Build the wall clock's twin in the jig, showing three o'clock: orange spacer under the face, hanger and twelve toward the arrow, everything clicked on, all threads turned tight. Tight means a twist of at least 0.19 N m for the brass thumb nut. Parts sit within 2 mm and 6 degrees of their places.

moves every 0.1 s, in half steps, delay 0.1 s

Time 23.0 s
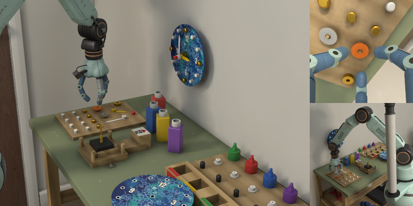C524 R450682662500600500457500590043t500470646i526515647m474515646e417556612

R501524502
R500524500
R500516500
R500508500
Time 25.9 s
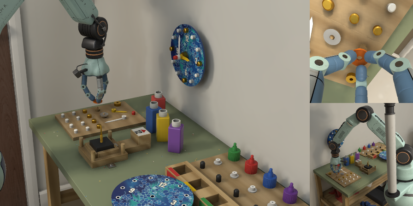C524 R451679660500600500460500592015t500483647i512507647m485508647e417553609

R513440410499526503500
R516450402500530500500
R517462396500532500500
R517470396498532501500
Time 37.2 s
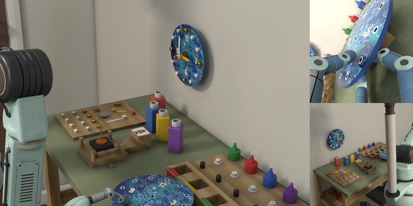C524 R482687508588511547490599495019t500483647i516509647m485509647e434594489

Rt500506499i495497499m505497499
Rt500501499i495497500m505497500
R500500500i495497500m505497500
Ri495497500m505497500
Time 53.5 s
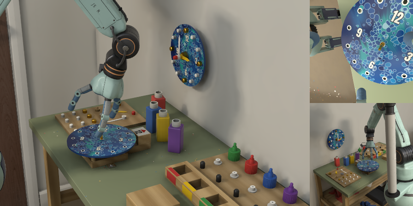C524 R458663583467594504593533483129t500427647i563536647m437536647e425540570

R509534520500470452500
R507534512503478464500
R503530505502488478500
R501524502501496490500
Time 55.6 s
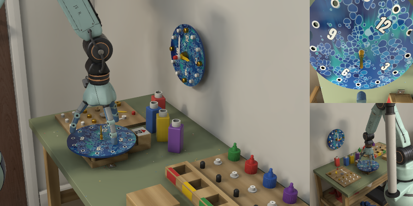C524 R461675587500600500600500503142t500418647i571541647m429541647e419537574

R500522500
R500516500500502500500
R500508500502514499500
R500502500502528499500
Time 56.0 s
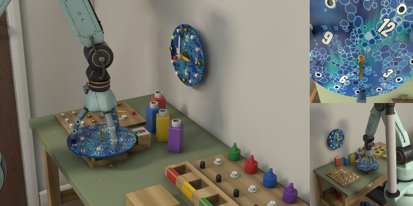C524 R461679587499600500600501503142t500418647i571541647m429541647e423540576

R500502500500546500500
R500502500500562500500
R500502500500568500500m501499499
R500502500500568500500t500501500
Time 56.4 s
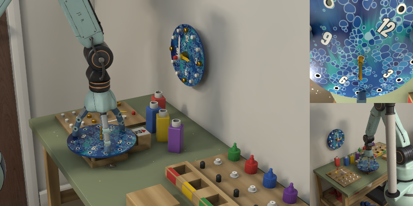C524 R462680587500600500597500477142t500417646i571541647m429542647e423540576

R500502500500568500500
R500502500500568500500
R500500500500556500500
R500500500500538500500i500501500m500500501
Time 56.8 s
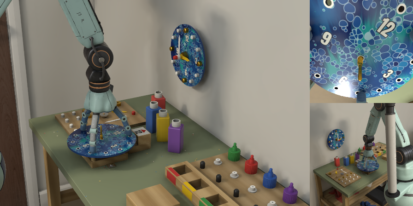C524 R461680587500600500569500428142t500417646i571541647m429541646e423540576

R500502500500520500500t500502501
hold
hold
R500502500500500500500
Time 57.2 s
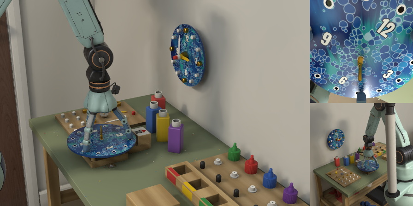C524 R461680587500600500555500416142t500418647i571542646m429541646e423540576

R500500500500502500500
R500496500i500499500
R500490500t500506500i495496500m505497500
R500482500t500512500i490493500m510494500
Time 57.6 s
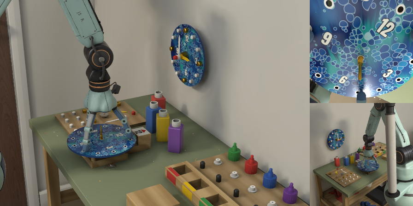C524 R461679587500600500554500416142t500419647i571541646m429541647e423540575

R500476500t500511500i490494500m510494500
R500474500t500508500i490495500m509495500
R501476502t500505500i490495500m509495500
R500478509t500504500i490495500m509495500
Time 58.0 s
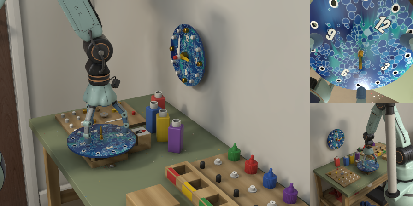C524 R461675587500600500554500416120t500432647i559534647m441534647e419537574

R497482515500498500500t500505500i490494500m509495500
R498484524500494500500t500507500i490494500m509495500
R497486531500492500500t500508500i490494500m510494500
R498490540500490500500t500508500i490494498m510494500
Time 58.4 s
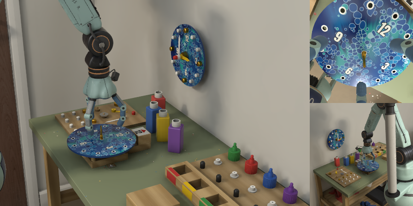C524 R461670591500600500557500418095t500440647i545526647m453527647e416535574

R497492548500488500500t500508499i490494493m510494496
R496494550500484500500t500508499i490494489m510494491
R496494553500482500500t500508500i489494489m511493487
R495496556501482502500t500512495i491495493m510494490
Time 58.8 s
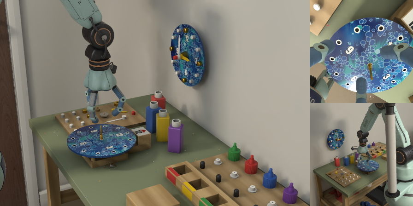C524 R461668600500600499563499423070t500449646i533519640m465520643e415535578

R496498553503482501500t500512491i497498496m503498494
R497500552502480499500t500512489i498499499m503499498
R496502550500480500500t500511491i499499499
R495504551500482500500t500515495i486492492m514492492
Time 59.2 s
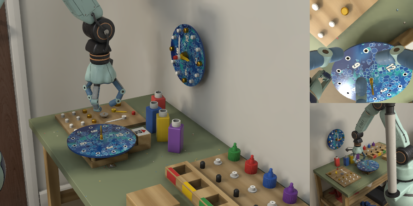C524 R460668613500600500575500434046t500466636i525515633m474515633e415537582

R496504553502482499500t500495504i499499500m502499500
R496504550500480500500t500495502
R496506550500480500500t500498497
R496508550501482502500
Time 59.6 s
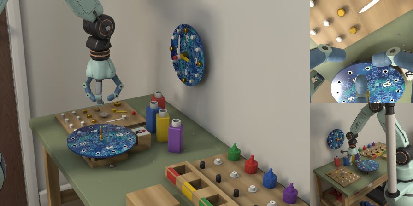C524 R459669624500600499584499445040t500468636i522513632m478513632e416539588

R496510553503482501500t500503497i496498498m504498498
R496512553502482499500t500510495i484491490m516491490
R496514553500482500500t500501500i501501500m498501500
R496518553500484500500
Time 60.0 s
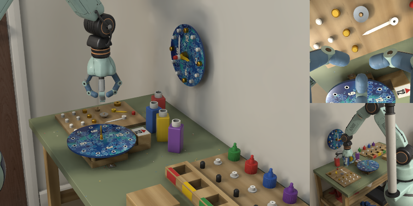C524 R458671635500600500591500458023t500476630i515509628m485509627e417543594

R495522549500486500500m491505505
R496526541502488499500m496502502
R497528536502492499500i502501501
R499528526
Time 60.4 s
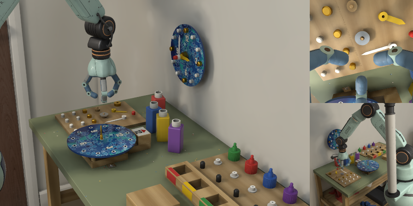C524 R458676645500600500594500467039t500472632i524514632m476514632e419548601

R499530514
R499528507
R499524503
R500520500
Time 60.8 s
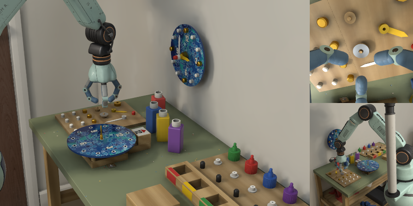C524 R458682648500600500594500467040t500472632i524514633m476514632e421553605

R499514498
R500506500
hold
R500500500
hold
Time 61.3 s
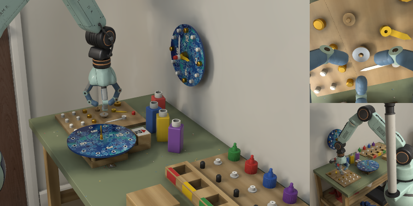C524 R458685648500600500594500467040t500472632i524514633m476514632e422555606

R500502500
R502508499
R501516497
R501524497
R501530497
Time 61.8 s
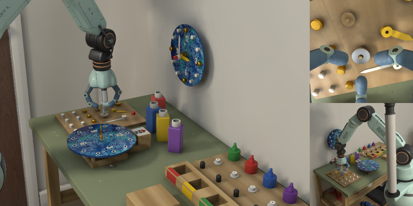C524 R458687648500600500594500467040t500472632i524514633m476514632e423556607

R502526499
R500518500
hold
hold
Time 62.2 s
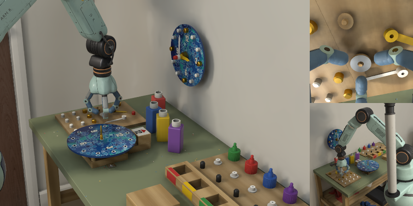C524 R458692648500600500594500467040t500472632i524514633m476514632e424559609

Rt500506500i496497500m504498500
hold
Ri496498500m504498500
Rt500503500i495498500m504498500
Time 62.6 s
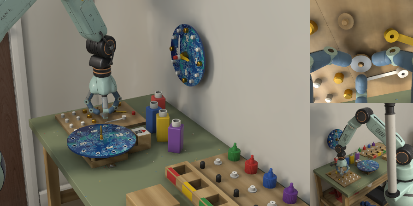C524 R458692648500600500594500467031t500477632i521512633m479512632e424559609

Ri496498500m504498500
Rt500503500i496497500m504497500
Rt500503500i496497500m504497500
Rt500499500i500500499m504497500
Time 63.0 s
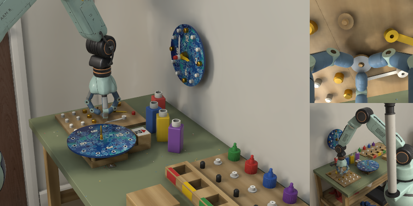C524 R458692648500600500594500467023t500479633i517510633m483510633e424559609

Rt500501499i497498498m502499498
Rt500503498i494497496m505497496
R500500500t500505497
R500490500i492496496m506497496
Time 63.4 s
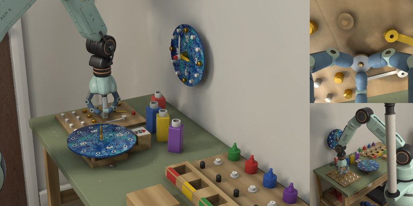C524 R458692648500600500594500467023t500479633i517510633m484509632e424559609

R501474497500498500500t500506497i492495495m507496496
R501452493500494500500i491494495m508496495
R501436481500490500500t500507497m508495495
R504426459500482500500i490494494
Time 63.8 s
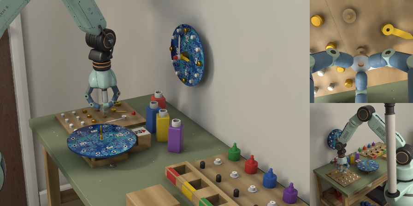C524 R458686647500600500595500469023t500479633i517510633m484509632e423555606

R505424435498474501500t500507496m509495494
R506432416498468501500t500508495i490494493
R507446407498466501500i489493492m510494493
R507458399498464501500t500509495i488493492m511494493
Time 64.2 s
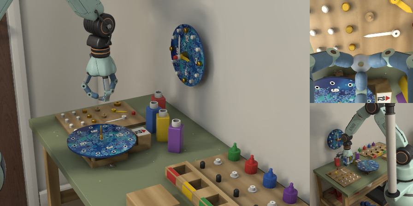C524 R459669632500600500600500490023t500479633i517510633m484509632e417543594

R509468394498464501500
R508478392498464501500
R508486392497466499500
R509494394497470499500
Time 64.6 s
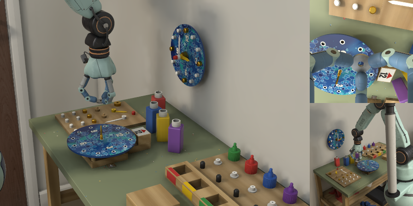C524 R460663609500600501599500517023t500479633i517510633m484509632e412535581

R507504399498476501500
R507516418498486501500
R505524444
R504530470497498499500
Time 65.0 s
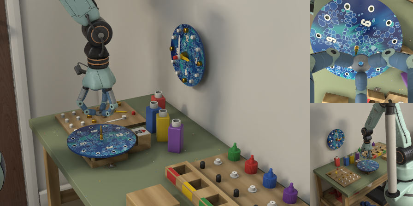C524 R461664590499600501595500531023t500479633i517510633m484509632e411532573

R501530490
R500520500500500500500
hold
hold
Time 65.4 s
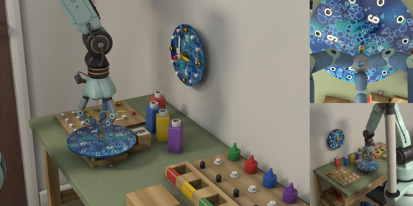C524 R461669587499600500595501532023t500479633i517510633m484509632e415534573

hold
R502504499
R503512498
R503518498
R502520499t500509494i488492491
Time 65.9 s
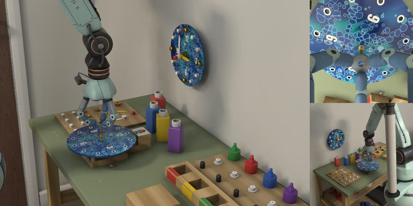C524 R461671587500600500595500532023t500479633i517510633m484509632e416535573

R500520500
R498520501
R498520501
R500518500
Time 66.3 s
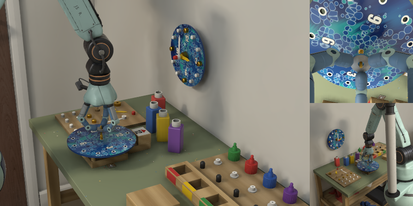C524 R461675587500600500595500532023t500479633i517510633m484509632e419537574

R503514501
R501510502
hold
R498502501
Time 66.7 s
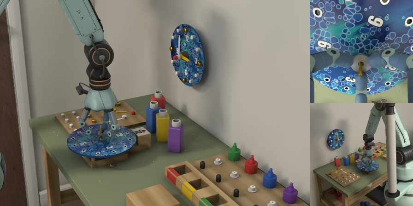C524 R462678587500600500595500532023t500479633i517510633m484509632e422539575

R497502499
R498504497
R501504497
R503504498
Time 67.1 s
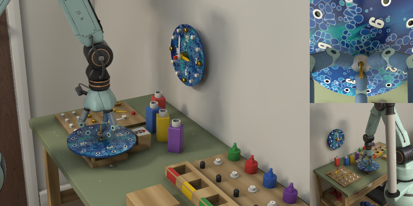C524 R461679587500600500595500532023t500479633i517510633m484509632e422539575

R503510501
R498518501
R498516501
R500508500
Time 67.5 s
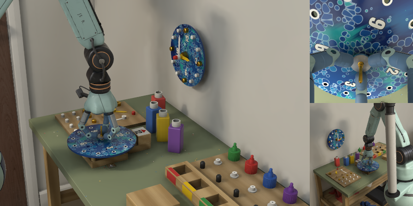C524 R462681587500600500595500532023t500479633i517510633m484509632e424541576

hold
hold
Rt500507496i491493494m508496496
Rt500502499i497498498m503498499
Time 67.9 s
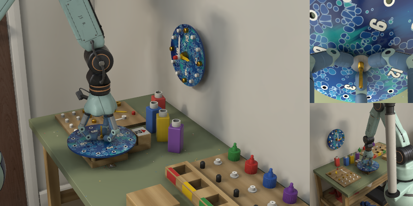C524 R462682587500600500595500532023t500479633i517510633m484509632e425541576

Rt500499500i501501500m499501500
Rt500497500i503502500m497502500
Rt500494500i505503500m495503500
Rt500493500i507504500m492504500
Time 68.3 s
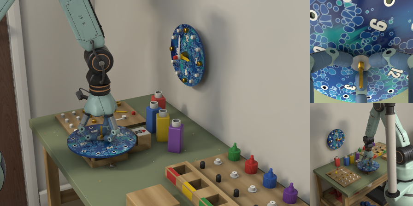C524 R462682587500600500595500532025t500478633i518510633m483510633e425541576

Rt500496500
hold
R500498500i499500500m501500500
R500486500t500503499i499499499m501500499
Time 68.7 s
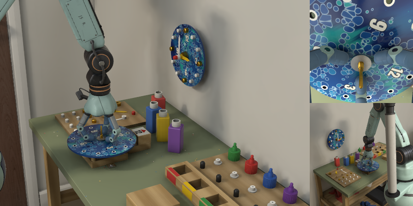C524 R462682587500600500595500532039t500472633i524514633m476513633e425541576

R500472500t500502500m501500500
R501462502
R499460507
R500464525500498500500
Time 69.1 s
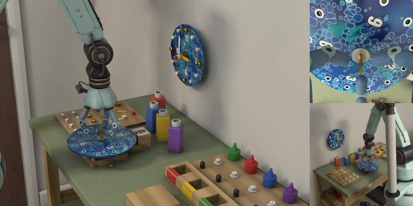C524 R462677587500600500595500532037t500474633i523513632m477513633e421538575

R503474546500494500500
R505482573500488500500
R505486589500482500500
R506490600500478500500
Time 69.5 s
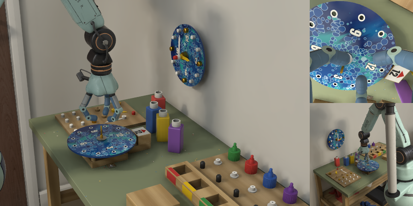C524 R462670599500600500593500538037t500474633i523513632m477513633e417536577

R505494603500476500500
R506498604502474499500
R506500604503472501500
R506502604501472502500
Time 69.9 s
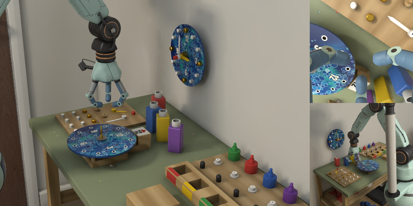C524 R464669621500600499584500554037t500474633i523513632m477513633e418540586

R505506605500472500500
R504508604502472499500
R505510603502474499500
R507514602502476499500
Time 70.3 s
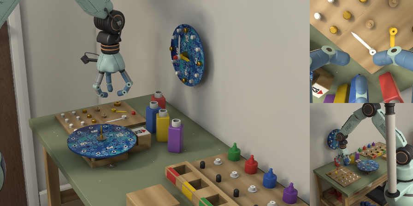C524 R466670644500600499571501571037t500474633i523513632m477513633e420548598

R506520600503476501500
R504526597503480501500
R505532589502484499500
R503540567
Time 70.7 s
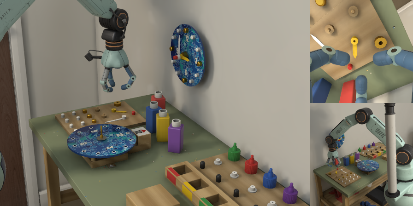C524 R467675666499600499558501581037t500474633i523513632m477513633e423559610

R502544545
R502540520
R501534506
R500518500
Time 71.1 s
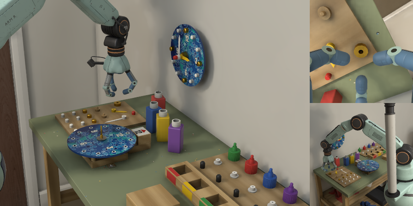C524 R468683674500600500556500583037t500474633i523513632m477513633e425570618

hold
hold
R500500500
R500502500
R500510500
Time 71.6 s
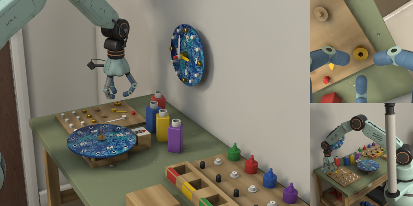C524 R468686674500600500556500583037t500474633i523513632m477513633e425571618

R500520500
R502530499
R502534499
R500530500
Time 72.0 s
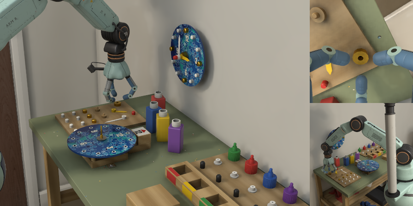C524 R468690674500600500557500582037t500474633i523513632m477513633e426573619

R500520500t500504500i496498501m504497500
R500512500
R500504500t500504500i496498500m504497500
Rt500503500i495497500m505498500
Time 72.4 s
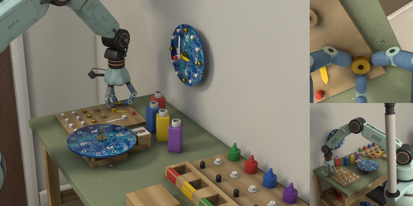C524 R468694674500600500557500582031t500477633i521512633m480512633e427576621

Rt500503500i495497500m505498500
Rt500504500i495497500m505498500
Rt500501500i499500500m500499500
R500500500t500502498i495498497m504497497
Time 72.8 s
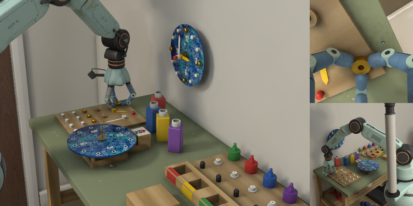C524 R468694674500600500557500582023t500480633i516509633m484510633e427576620

Rt500505496i491495494m508495494
Rt500507495i489493492m512494492
R500498500m511495493
R500488500
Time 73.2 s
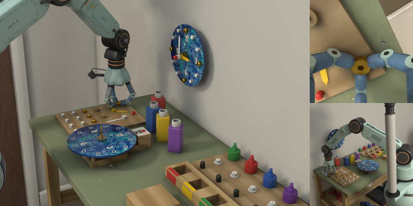C524 R468694674500600500557500583020t500481632i515508632m485508632e427576620

R499474498500498500500m510495494
R499456494500490500500
R499442482498482501500
R498432460498464501500
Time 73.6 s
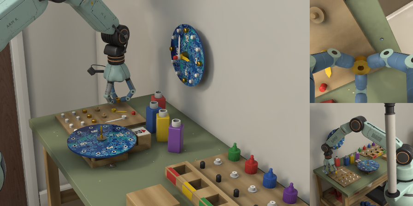C524 R468689673500600500554500584019t500481632i515508632m485508632e426572619

R498432439500446500500
R496440424500436500500
R496452420498434501500
R495464422498434501500
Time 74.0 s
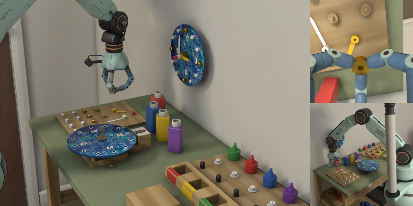C524 R467675661500600501520499598019t500481632i515508632m485508632e423558609

R496470424498432501500
R496474424497432499500
R496478424497432499500
R496482424498432501500
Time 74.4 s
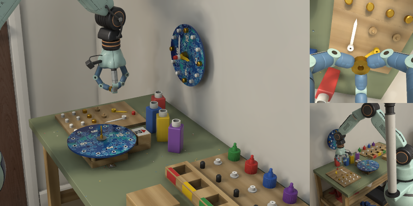C524 R466668645500600500471500596019t500481632i515508632m485508632e420547598

R496484424498432501500
R497486421500432500500
R497488421499432498500
R495490418497432499500
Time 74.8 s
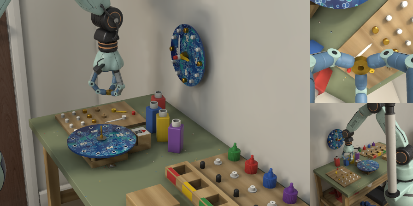C524 R464664628500600501427499569019t500481632i515508632m485508632e417540589

R495492413498432501500
R495496406498432501500
R495498402497434499500
R494502404497446499500
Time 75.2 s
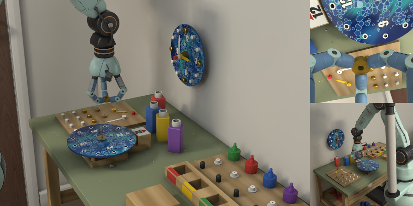C524 R463663609500600501403500525019t500481632i515508632m485508632e413535580

R495508413500462500500
R496516431500478500500
R498522453
R500526475
